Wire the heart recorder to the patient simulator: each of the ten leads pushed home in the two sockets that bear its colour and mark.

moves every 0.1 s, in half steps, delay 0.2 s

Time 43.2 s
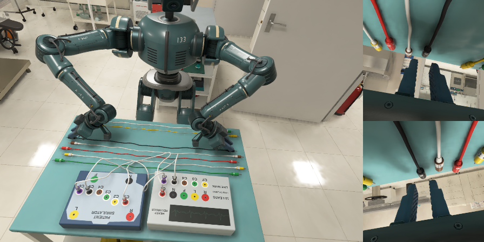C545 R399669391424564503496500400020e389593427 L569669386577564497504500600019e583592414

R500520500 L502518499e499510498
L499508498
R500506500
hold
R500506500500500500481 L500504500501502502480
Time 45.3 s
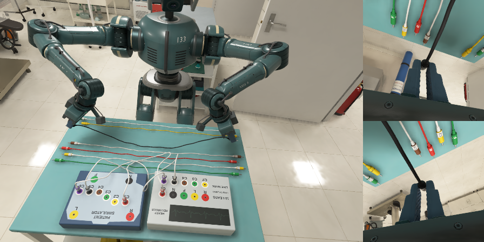C545 R409646384449586499474484405011e382583435 L562645377548588497493507600010e593580423

R590482445466530450500e501508496 L429478423488486556500
R592490445466530450500e502514493 L426486422488486556500
R593500442468530449500e503518491 L424496421488486556500
R593504441468530449500 L424502423488486556500
R590510439466530450500 L422510423488486556500
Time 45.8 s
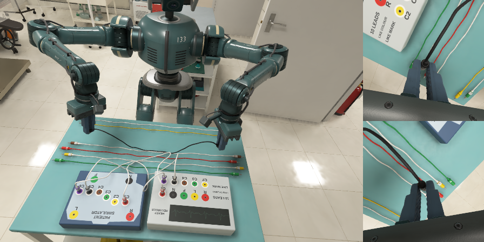C545 R433638369491597479439478424011e383584434 L543635357497599490476509597010e591583421

R588518438467528452500 L420518424488488556500
R587530430470526455500 L415532426489488553500
R584544426473524460500 L414546430489488545500
R566556434482516474500e543540462 L423558446494492527500
R544560447 L438560462497498511500
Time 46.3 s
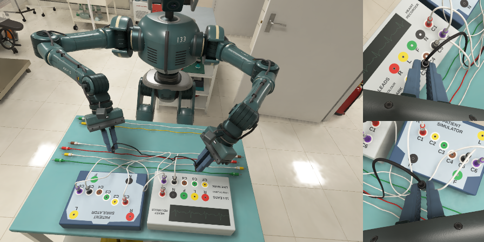C545 R458641352524583449414494449010e386592428 L522638336450583477461502592010e585597415

R523548466 L458550479
R511536482 L479536492
R504520493 L491516498
hold
hold
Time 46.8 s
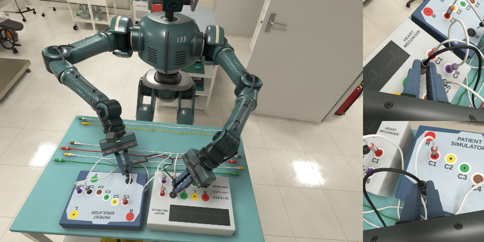C545 R469654339530575441410501456010e396600421 L508650327440575473458499591010e572607410

hold
hold
hold
hold
hold
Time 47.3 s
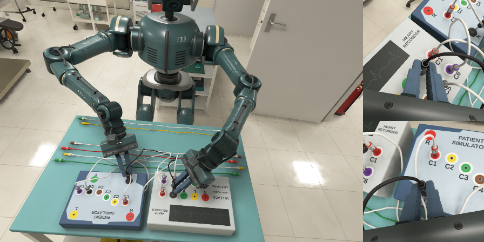C545 R469655339530575441410500455010e396601421 L507651327440576473458499591010e572608410

hold
hold
R500506500 L500508500e500496500
R502512499 L500514500
R502512499 L500512500
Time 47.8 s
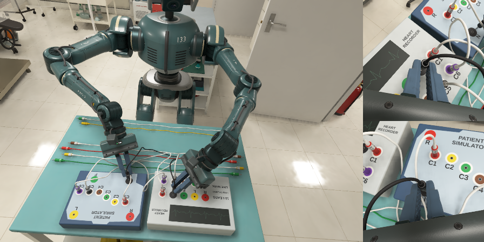C545 R469655339530575441411500455010e396601421 L507651327440576473458499591010e572608410

R501510502 L500510500
R501510502 L500510500
R500510500 L500510500
R500508500 L500508500
R500508500 L500508500
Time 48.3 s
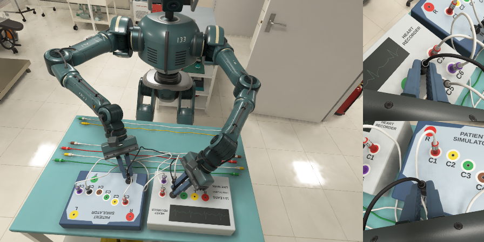C545 R469658339530575441411500455010e397602420 L507654327440576473458499591010e572608409

R500508500
hold
hold
R500516500 L500516500501500498500
R500528500504500501500 L502528501503500495500
R500536500507500502500 L502536501
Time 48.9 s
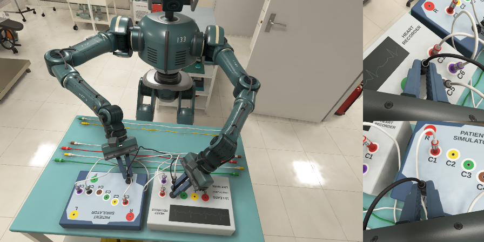C545 R469658339530575441411500455010e397603420 L507655327440575473458499591010e572609410

R501538502 L502538501503500495500
R501546502507500504500e511508495 L502544501505500494500
R498550501 L502550501508502491500
R499544502 L502542501
R499542502 L502540501506500494500
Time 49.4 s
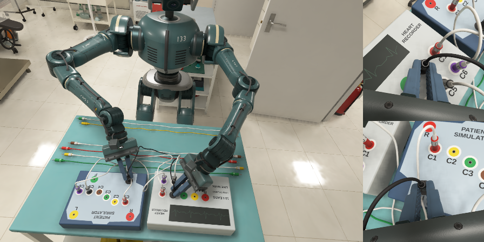C545 R469661339529575441410500455011e398604420 L507658327441576471457501590010e571610410

R499530502 L502528501505500496500
R499516502507500502500 L502516499
R501506502504500501500 L502506499504500499500
R500498500502500499500 L502496499501500502500
R500496500
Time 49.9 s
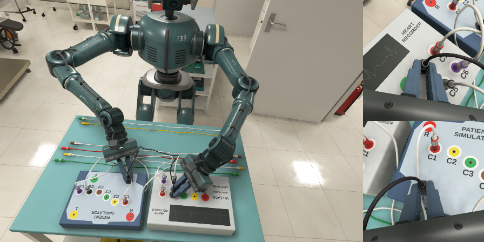C545 R469661339529575441411500455011e397604420 L507658327441576472458500591010e571610409

hold
hold
R501496502499500498510 L500494500500500500510
R501496502499500498508 L501494502500500500508
L501496502
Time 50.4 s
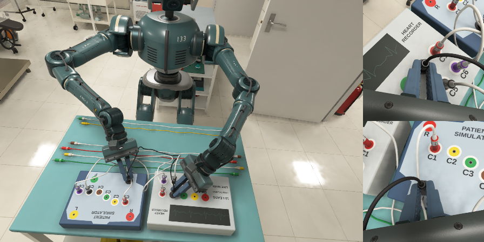C545 R469661339530576442411500455011e397604420 L507658327440576473458499591010e571610410

hold
R497496505 L504498501
R492482515 L512484507
R482458529502498506500 L529460514501502496500
R467432541508492514500 L546436521503504489500
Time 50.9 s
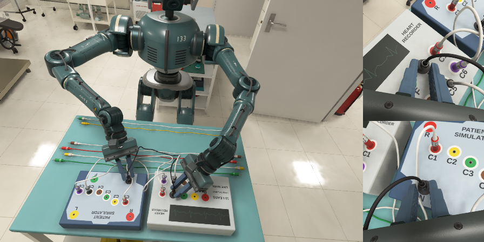C545 R469660339530575441411501455019e396604421 L508657327440576473458499591018e572610410

R453428546516486524500e477436522 L556432527506506477500
R439444541524478539500e493440512 L559444530508510464500e508432506
R429464534531472547507e506456505 L562462531508514458507
R421480528533470548500e514464498 L566474532509514455500
R417494523533470548500e519470494 L571492535511514453500
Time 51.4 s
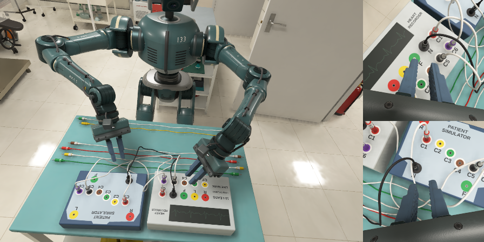C545 R459645349520585452416490446019e390592425 L520643333453585478463503593018e579598412

R414502520533470548500 L572502537509514453500
R414506520533470548500 L570510537509514455500
R413510518532472549500 L570516537509514455500
R413514516532472549500 L569522535509514455500
R415516515532472549500 L569524533509514455500
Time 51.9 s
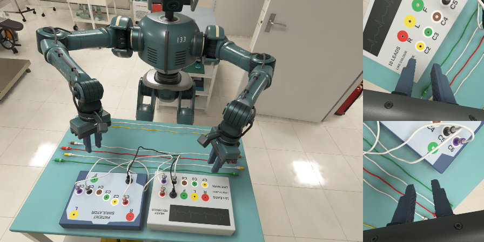C545 R436643356487598482443478421026e395585424 L539640343490599490478508597025e580588414

R416520513532472549500e524496489 L565530535509514455500
R418524512532472549500 L562536533509514455500
R422532511531472547500 L557546531509514455500e493500496
R426548510531472547500 L550558527509512455500
R440562508524476539500 L537566518508510464500
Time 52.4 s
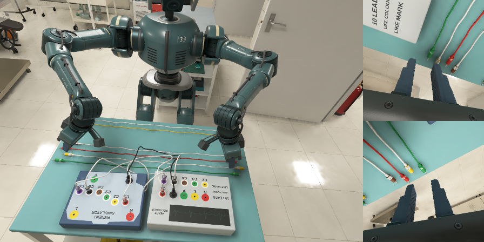C545 R413648360446584500477486404026e401585421 L557648352531595496495506600025e582586415

R464570505513486523500 L522572510506506479500
R484564503505494511500 L510562505502504491500
R494546502 L501542502
R498526501 L499524502500500500500
R500510500500500500500
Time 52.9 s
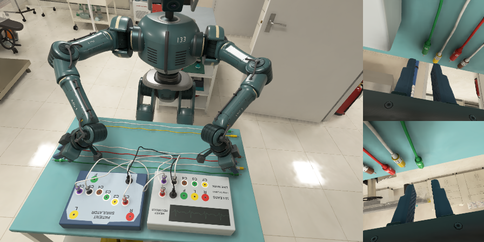C545 R400664362424565503496500400026e405595417 L566665356556583498504500600025e579592413

hold
L500500500500500500500
hold
R496502501500500500494 L506502500500500500494
R488506502 L513506500
R484516501 L516518499
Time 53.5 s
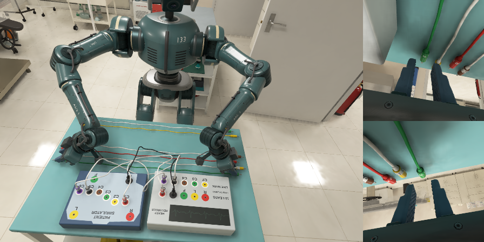C545 R399668362423564503496500400026e405597416 L566668357556583498504500600025e578594412

R487530500500498500500e490526503 L513532500
R491534498 L508534500
R496526499 L502524499
R500512500 L500512500
L500504500
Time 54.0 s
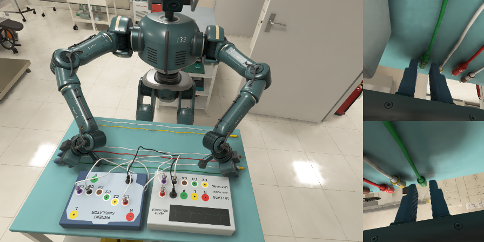C545 R396673362423564503497500400020e403601417 L569674357556583498503500600019e580597412

hold
R501506502501500498480 L500504500500500500480
hold
R501506502
R501506502502500499500
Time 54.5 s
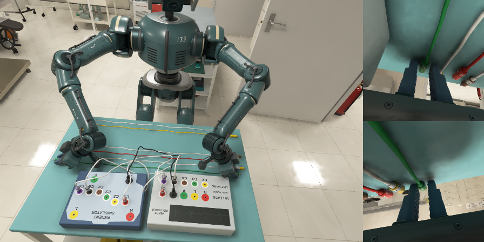C545 R396674361423564502497499400012e404602417 L569675357556583498503500600015e579598412

hold
hold
R501490502 L501486498e498486499
R502470501501502496500 L499462496499498502500
R504436499493508483500 L493426496494492516500
R510416497486514469500 L486402496489486533500
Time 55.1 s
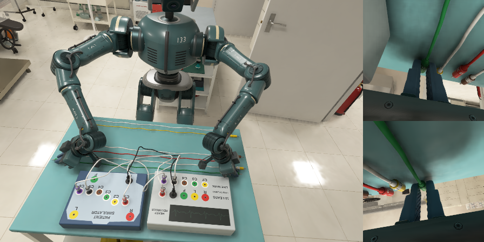C545 R396673362424564502497500400011e403602417 L569673356556583498503500600010e579597412

R515414495480518456500e448446537 L478400490483482547500
R520422492475522447500e446456542 L471410486481480554500
R528428487474524443500e448470543 L461420481478478559500
R535434485474524443500e457482538 L450428473478476559500
R549444481474524443500e466492531 L438442467478476559500
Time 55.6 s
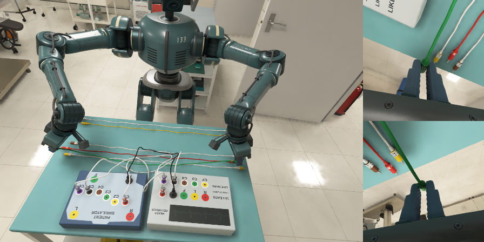C545 R400651360453588499479488403011e392590425 L563648354522597491486512598010e591587420

R559454476474524441500e470502526 L426456462478476559500
R569472473474524441500e473514521 L419472460478478559500
R574490469474524443500e475522520 L416486459479478561500
R576506467474522443500 L416502457477478561500
R572518463474522443500 L415514455476478559500e511544503
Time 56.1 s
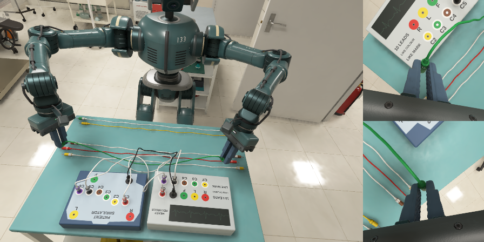C545 R416639354504598480450485415011e382588433 L544635344471591470456515589010e598588425

R567532461474524443500 L417528452478478559500
R563544458475522447500 L418542452481480554500
R552556459483514463500 L432556454486486536500
R540558465493506483500 L446562460493492517500
R526546475498502494500 L465552473
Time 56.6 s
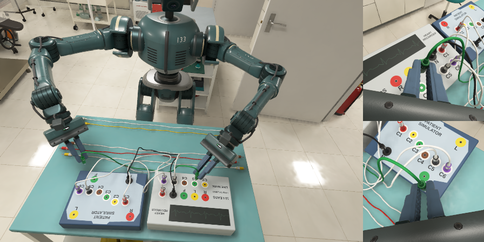C545 R434646344543578455429499430011e377600437 L522641331439559447435501576010e599602423

R513530488 L481536487498500501500
R505514496 L493518496
hold
R500502500
hold
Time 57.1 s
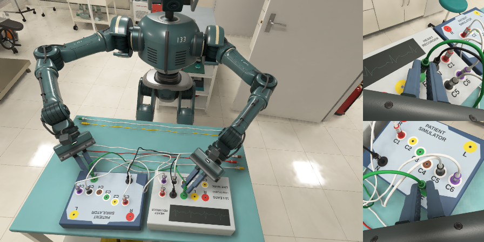C545 R439654339546575453428501431011e380606433 L516651326438555444433500574010e592610419

hold
R500506500 L502506499
R500512500498500501500 L502512499
R500514500 L500514500
R500512500 L500512500
R498508501 L500510500
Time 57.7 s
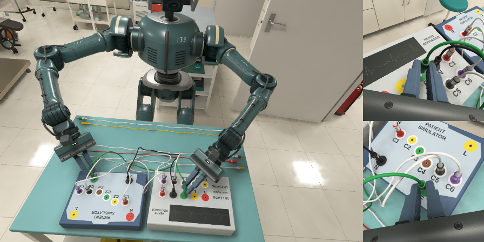C545 R439656339546575452428500431011e380607433 L516652326438555444433500574010e591611419

R500508500e501494498 L500508500
R500508500e501496498 L500508500e497496497
R500508500 L500508500e497494497
L500506500e501502502
Le500502500
